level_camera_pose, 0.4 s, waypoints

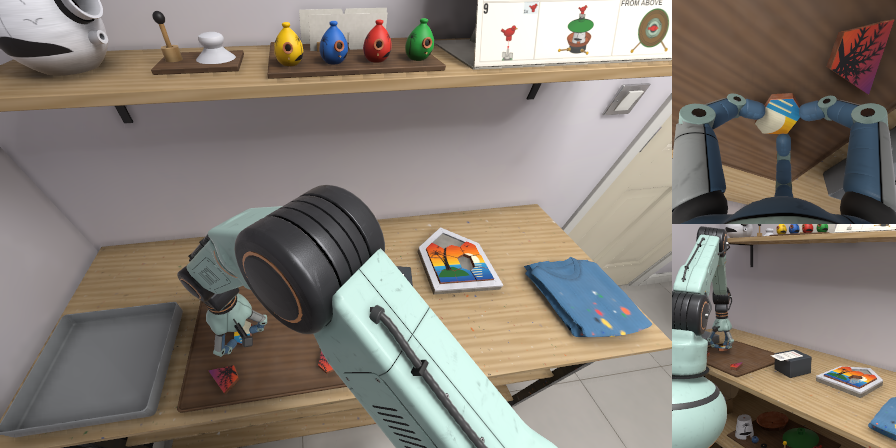R -236 683 301, 0 100 0, -98 0 -19, 40, tips 0 -31 133, 24 13 132, -23 13 132. Base. Head -8 45. Camera 717, 0 71 71, 100 0 0
R441671325500600500402500481040t500500500i500500500m500500500 B500500500 E500500

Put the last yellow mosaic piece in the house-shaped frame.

R451655329500600500402500482026t500506497i490495495m510495495
